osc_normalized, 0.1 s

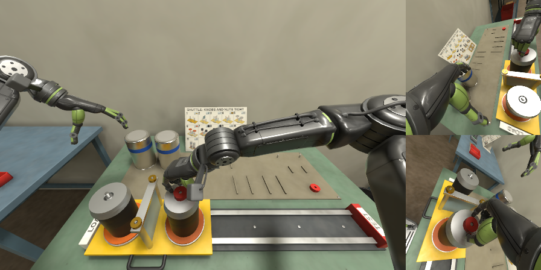R 350 71 249, 0 2 -100, 33 94 2, 29, tips 12 17 124, 18 76 125, 7 45 70, -10 42 62, -21 41 55. L 480 333 370, -19 -15 -97, -64 77 1, 96, tips 15 24 116, 21 -118 116, 4 -119 118, -13 -119 114, -28 -116 94. Base. Head 0 34. Camera 111 2 622, 82 0 -57, 0 -100 0

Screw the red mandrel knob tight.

[0.000, 0.000, 0.000, 0.000, 0.000, 0.000, 0.62, -0.030, 0.022, 0.002, 0.021, -0.019, 0.001, 0.000, 0.000, 0.000, 0.000, 0.000, 0.000, 0.000, 0.000, 0.000, 0.000, 0.000, 0.000, 0.000, 0.000, 0.000, -1.00, 0.000, 0.000, 0.000, 0.000, 0.000, 0.000, 0.000, 0.000, 0.000, 0.000, 0.000, 0.000, 0.000, 0.000, 0.000, 0.000, 0.000, 0.000, 0.000, 0.000]
